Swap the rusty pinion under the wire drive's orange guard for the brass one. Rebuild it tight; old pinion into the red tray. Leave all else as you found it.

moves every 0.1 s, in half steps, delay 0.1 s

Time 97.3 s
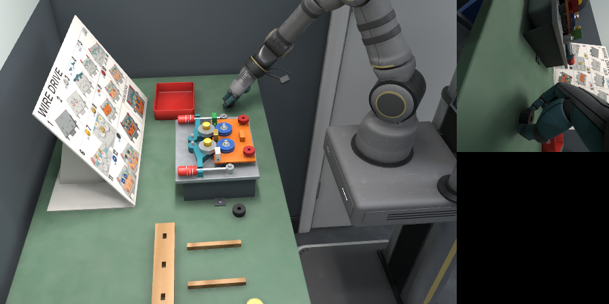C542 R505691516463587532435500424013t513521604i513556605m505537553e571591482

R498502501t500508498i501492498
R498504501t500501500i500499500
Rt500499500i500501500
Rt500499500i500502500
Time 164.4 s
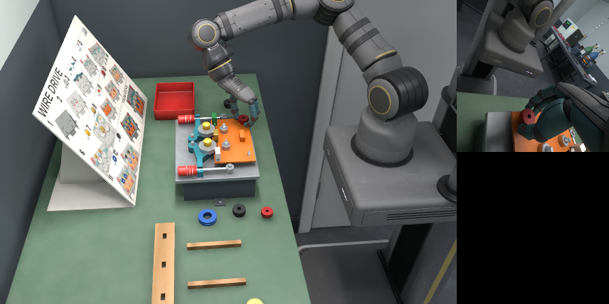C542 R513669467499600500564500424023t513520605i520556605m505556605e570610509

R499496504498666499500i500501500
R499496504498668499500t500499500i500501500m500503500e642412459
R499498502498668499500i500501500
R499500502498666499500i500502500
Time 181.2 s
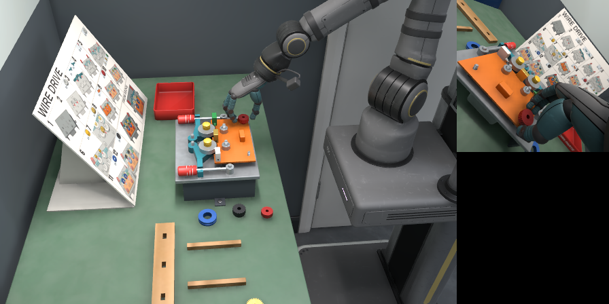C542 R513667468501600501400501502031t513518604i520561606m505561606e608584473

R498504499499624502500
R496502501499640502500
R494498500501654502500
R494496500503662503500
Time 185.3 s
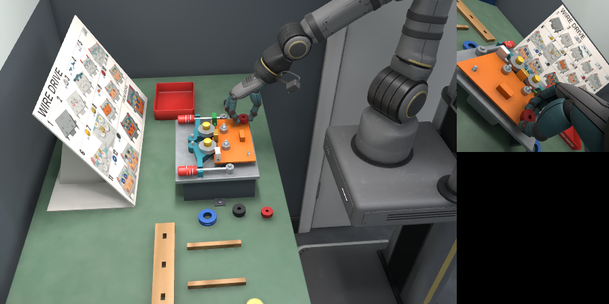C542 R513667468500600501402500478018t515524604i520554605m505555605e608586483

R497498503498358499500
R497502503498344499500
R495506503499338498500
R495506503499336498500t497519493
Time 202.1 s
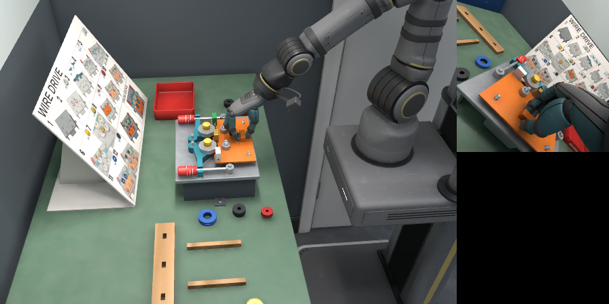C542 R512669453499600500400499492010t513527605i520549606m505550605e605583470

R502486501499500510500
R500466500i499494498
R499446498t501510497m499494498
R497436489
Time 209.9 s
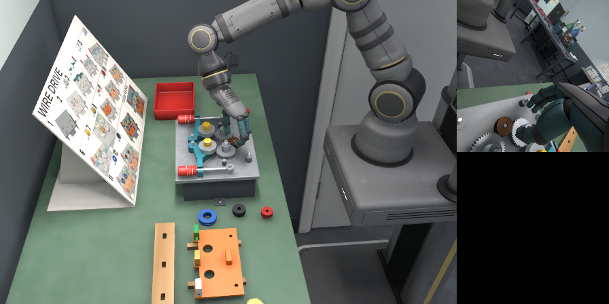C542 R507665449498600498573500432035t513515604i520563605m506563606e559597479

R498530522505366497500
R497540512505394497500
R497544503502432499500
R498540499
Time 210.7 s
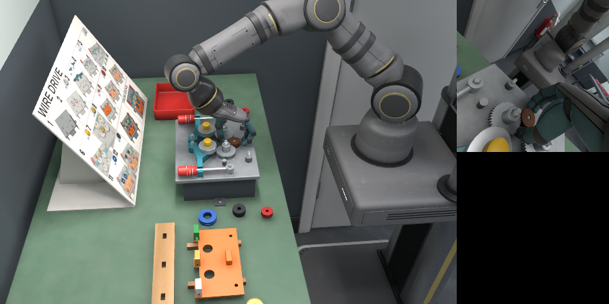C542 R507673453500600500600500503035t513515604i520563605m506563606e551604476

hold
Rt500505500i500495500m500494500
hold
Ri500495500
Rt500504500i500495500m500494500
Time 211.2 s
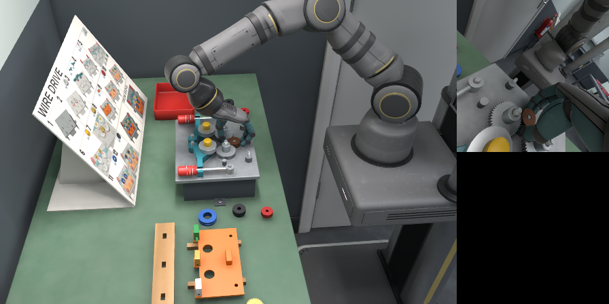C542 R507673453500600500600500503026t513519604i520558605m506558606e551604476

Rt500504500i500495500m500497500
Rt500499500i500495500m500499500
Rt500506499i499497499m500496498
Rt501514496i499494498m499492497
R499496502t502521494i498491497m499490496
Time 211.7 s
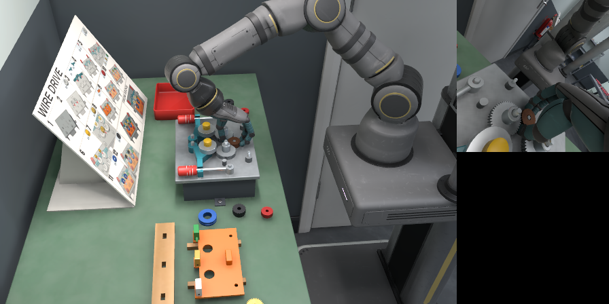C542 R507673453500600500600500503024t513520604i520556606m506557605e551604476

R499488502m499490496
R499466502t501513496i499493498m500492497
R497444503500506500500t501513497
R492432512500522500500
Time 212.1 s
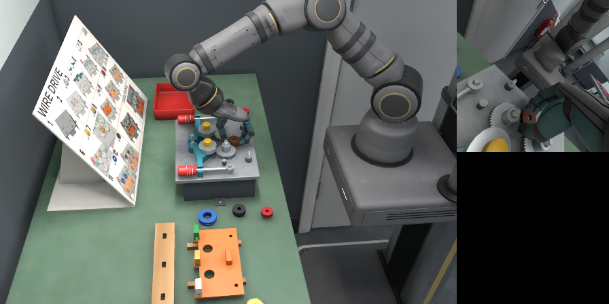C542 R507671453500600500600500503022t513522604i520556605m505556605e552603475

R485432525500542500500
R473452544500572500500
R462476562500602500500t501515496i499493498m500492497
R452498574500626500500t501517495i499492498m500491497
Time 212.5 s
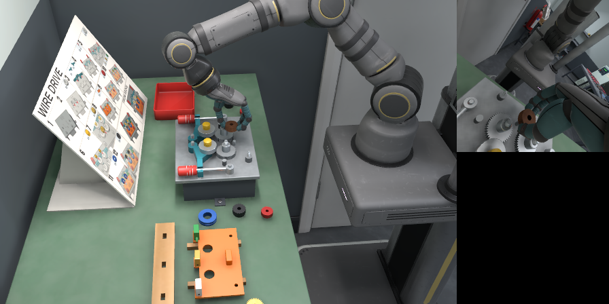C542 R505662457500600500598500478022t513521604i520555605m505556605e553602478

R448512583500642500500t501519494i499491497m499490496
R444520588498650499500t501520493m499489496
R444522590498654499500
R441524592498656499500t502520494
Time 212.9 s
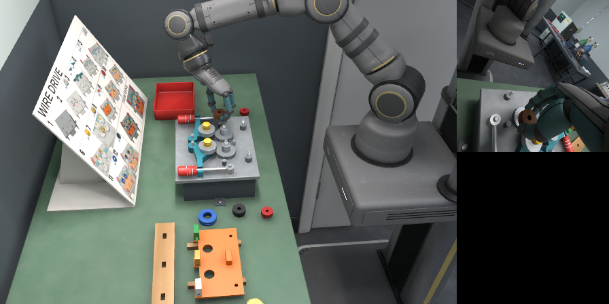C542 R497663469500600500557500418021t513522604i520555605m505556605e557603486

R441522592500656500500
R441522592499656502500
R443522592499656502500
R443524592499656502500
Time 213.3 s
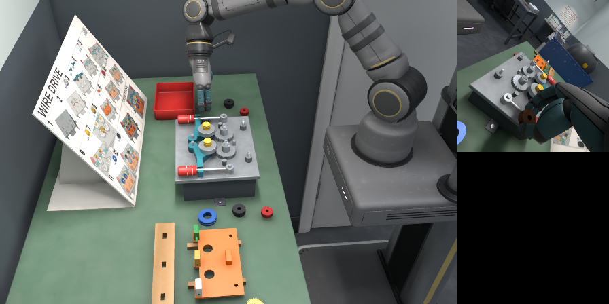C542 R488667483501600500478500402021t513522604i520555605m505556605e564599490

R443524594502658501500
R443524592502656501500
R443524592502656501500
R446524591501656502500
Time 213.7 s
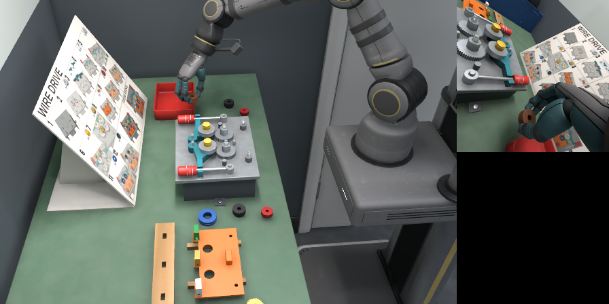C542 R479671497502600500413501451021t513522604i520555605m505556605e567595486

R444524588503654503500
R446520582503646503500
R448516575505632505500
R457516557507602506500
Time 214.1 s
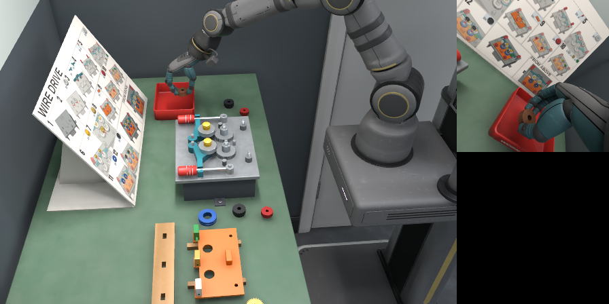C542 R471676511503600498404503529021t513522604i520555605m505556605e559597475

R469522537507570504500
R482520520505540504500
R492518508
Rt501517495i498492498m500491497
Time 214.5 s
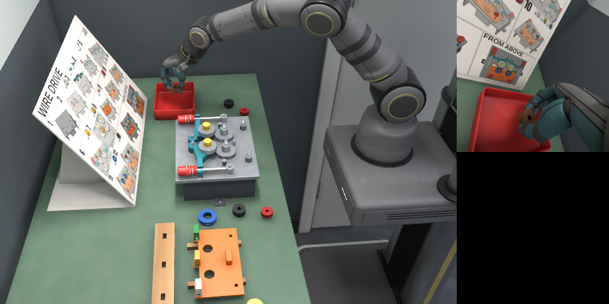C542 R466679517500600499422501563021t513522604i520555605m505556605e551602467

Rt501514497i498494499m500492498
R500502500
Rt501514496
hold
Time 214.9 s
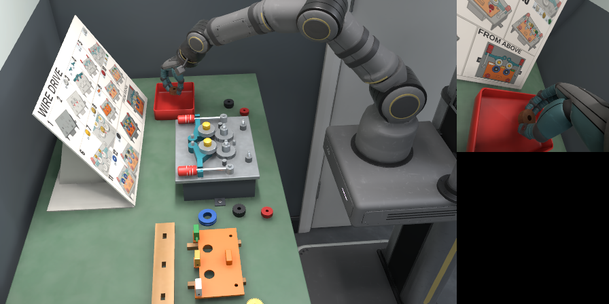C542 R466680517500600500424500564022t513521605i519555605m505556606e551603466

hold
R500512500
R500524500
R500538500
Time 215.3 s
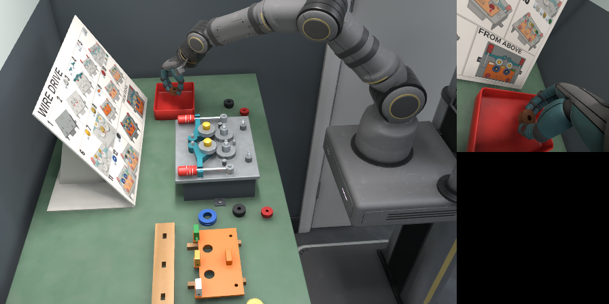C542 R466681517500600500423500564022t513521604i519556605m505556606e550603467

R500544500
R500542500
R500534500
R500526500
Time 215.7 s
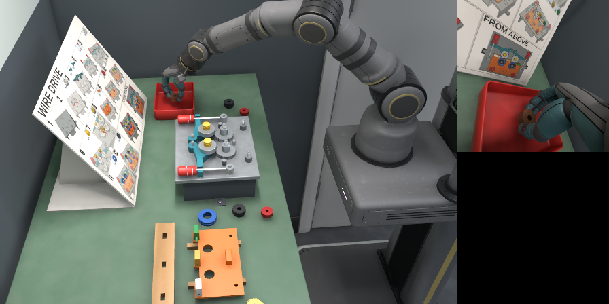C542 R466687517500600500423500564022t513521604i519556605m505556606e548605467

R500518500
hold
hold
hold
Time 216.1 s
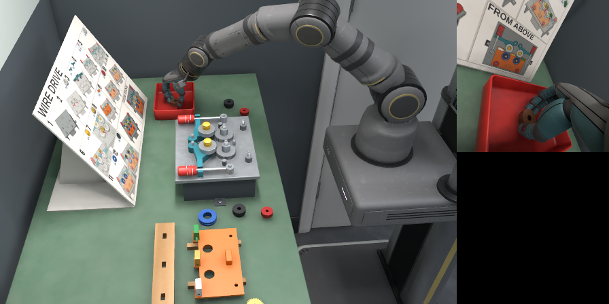C542 R466690517500600500423500564022t513521604i519556605m505556606e548606467

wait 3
R500502500
hold
hold
Rt500507498i500497499m500496498
Rt500501500i500500501m500500501
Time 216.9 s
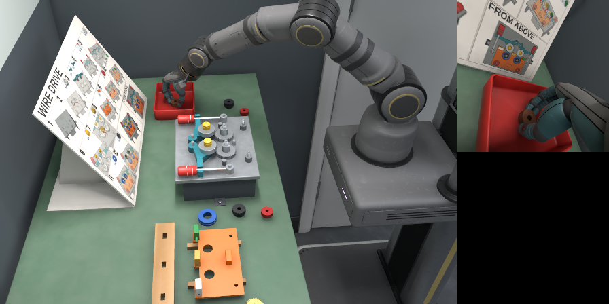C542 R466690517500600500423500564022t513521604i519556605m505556606e548606467

Rt500499500i500501500m500501500
Rt500499500i500502500m500502500
R500502500t500499500i500503500m500503500
R500500500t500498500i500503500m500504500
R500496500t500493500i500509500m500510500
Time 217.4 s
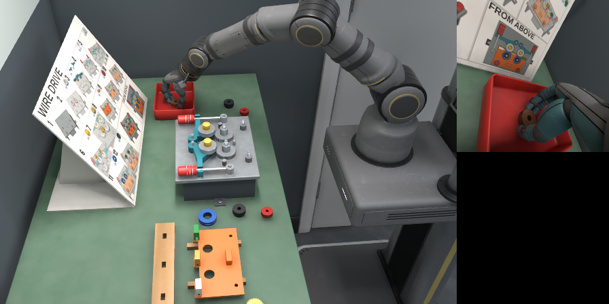C542 R466690517500600500423500564027t512518604i520558606m505558606e548606467

R500488500i500510500m500510500
R500464500t500497500
R500434500i500501500m500501500
R500392500m500498500
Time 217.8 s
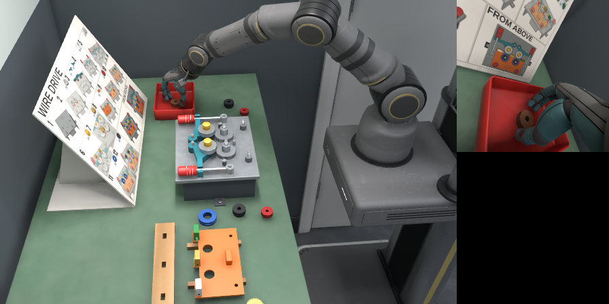C542 R466686517500600500423500564041t512513604i520567606m505568606e549605467

R501362496m500497500
R507354483501494498500
R512366464501488498500
R522396436501478498500
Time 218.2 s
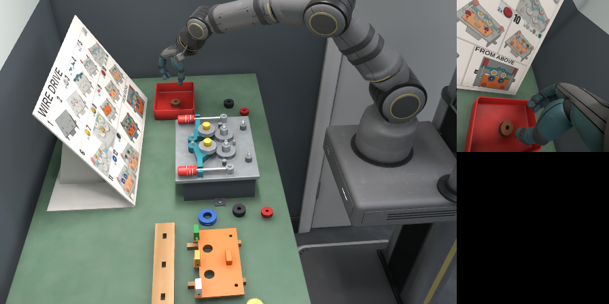C542 R467666515500600500422500562038t512514604i520565606m505565606e556598465

R530428407500470500500
R539462374500458500500
R548488349500450500500
R553506334498444499500
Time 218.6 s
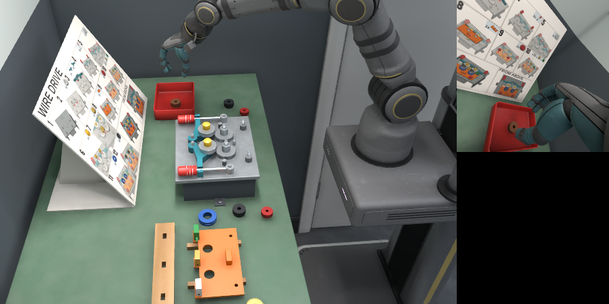C542 R472657498499600501411499547038t512514604i520565606m505565606e568590462

R557514325499442498500
R558518323499440498500
R556518321501440498500
R556518321500440500500
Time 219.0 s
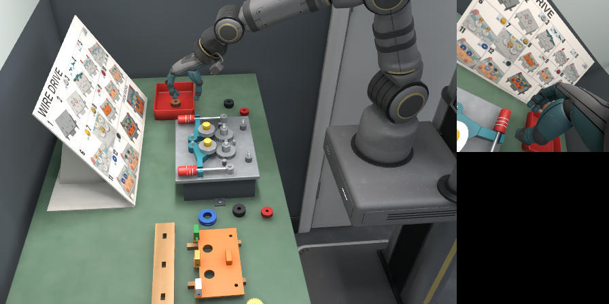C542 R481659471500600500401500517038t512514604i520565606m505565606e580585461

R556518321500440500500
R558518321498440499500
R558518321499440498500
R558518321499440498500
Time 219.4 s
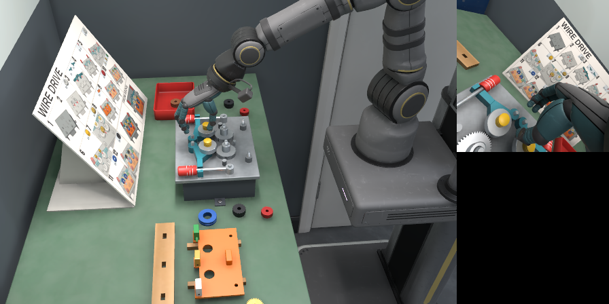C542 R489662443499600501401499485038t512514604i520565606m505565606e586583460

R558518321499440498500
R556518321498440499500
R556518321498442499500
R556518321498442499500
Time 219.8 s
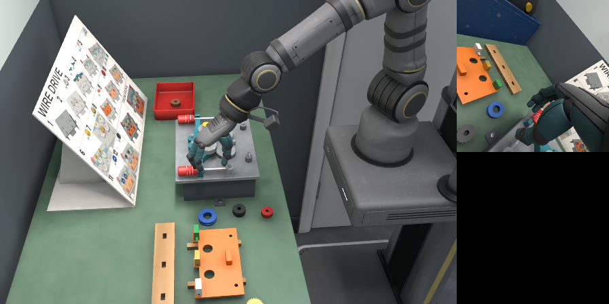C542 R498665416500600501411500455038t512514604i520565606m505565606e585584457

R558518321498440499500
R558518323498440499500
R558518323498440499500
R557518325498442499500e457530438
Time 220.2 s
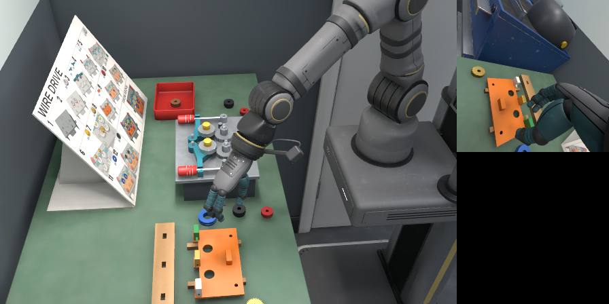C542 R507668388500600501429500429038t512514604i520565606m505565606e580586451

R553520332498444499500
R547530355498452499500
R537546384498462499500
R524564420498474499500
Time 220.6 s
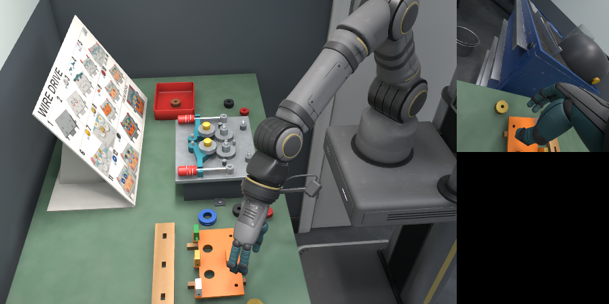C542 R514672364500600501451501413038t512514604i520565606m505565606e573592441

R516572450498484499500
R507560475
R503538490
hold
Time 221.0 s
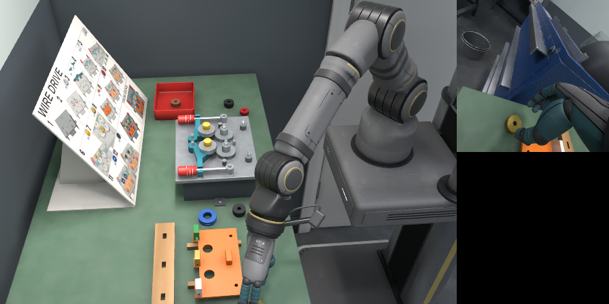C542 R516682358500600500457501410038t512514604i520565606m505565606e568597436

R499508502
hold
hold
hold
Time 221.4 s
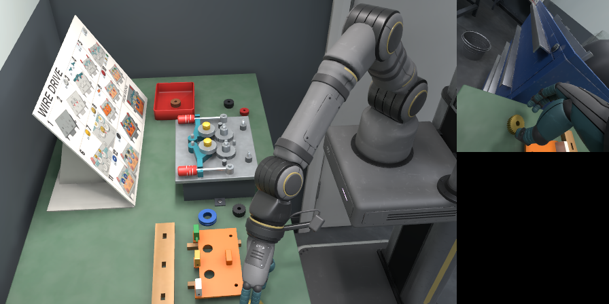C542 R516683358500600500457500410038t512514604i520565606m505565606e567597436

hold
hold
R499498504
R499496504
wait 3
R497514503
R495528503
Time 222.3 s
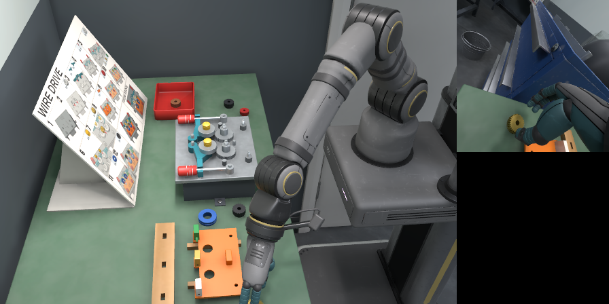C542 R516682358500600500457500410038t512514604i520565606m505565606e567597436

R495540503
R496542501
R499538502
R499530502
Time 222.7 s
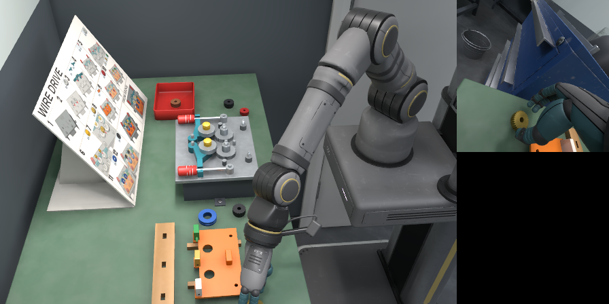C542 R516688358500600500457500410038t512514604i520565606m505565606e565600435

hold
hold
hold
hold
